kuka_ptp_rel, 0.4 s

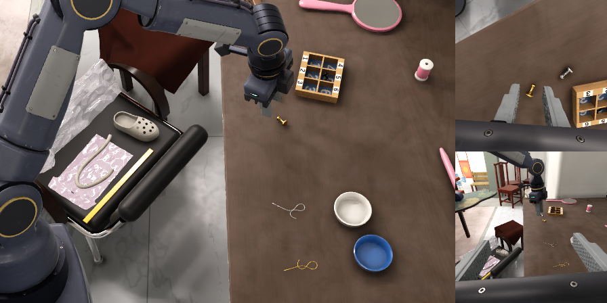R joints -9 22 -15 116 74 69 39, 423 -31 238, 12 97 -20, 99 -11 8, 110. L joints 38 38 21 78 -35 56 -41, 531 446 59, 13 1 -99, 56 83 8, 30. Torso joints 522. Camera 347 -272 1108, 7 50 -86, 99 -10 2

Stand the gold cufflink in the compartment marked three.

R: PTP_REL {A1 -0.02, A2 -0.06, A3 0.00, A4 0.07, A5 0.00, A6 -0.02, A7 -0.02}
L: PTP_REL {A1 -1.25, A2 7.26, A3 1.53, A4 -10.22, A5 -1.92, A6 10.17, A7 -17.00}
